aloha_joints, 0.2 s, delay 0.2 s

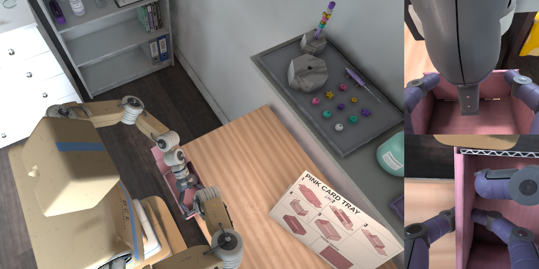R joints 83 12 -114 93 -58 -7 78, 348 -99 799, -1 13 -99, -3 99 13, 2, tips 0 -14 147, 0 4 142. L joints 55 16 -86 88 -32 -6 141, 345 -91 849, 3 -80 -60, -100 -4 0, 75, tips 0 46 146, 0 -45 146. Torso joints 527. Base. Camera 191 -344 2058, 25 40 -88, 88 -48 3
[0.957, 0.283, -1.504, 1.529, -0.555, -0.109, 2.464, 0.59, 0.000, 0.046, 0.146, 0.000, -0.045, 0.146, 1.455, 0.203, -1.989, 1.616, -1.005, -0.121, 1.357, 0.02, 0.000, -0.014, 0.147, 0.000, 0.004, 0.142, 0.527, 0.000, 0.000, 0.000]

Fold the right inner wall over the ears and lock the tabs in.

[0.947, 0.306, -1.500, 1.540, -0.544, -0.096, 2.448, 0.59, 0.000, 0.046, 0.146, 0.000, -0.046, 0.146, 1.453, 0.178, -1.989, 1.597, -1.016, -0.121, 1.367, 0.00, 0.000, 0.000, 0.141, 0.000, -0.015, 0.130, 0.527, 0.000, 0.000, 0.000]
